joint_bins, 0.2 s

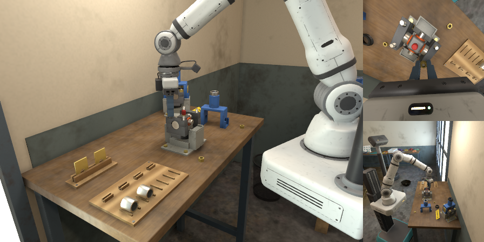R joints -43 23 106 0 52 162, 427 345 136, 0 0 -100, -88 47 0, 16. Torso joints 484. Base. Camera -253 770 407, 77 -53 -36, -57 -82 -2

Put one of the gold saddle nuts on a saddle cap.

128 127 128 128 128 128 72 128 128 128 128
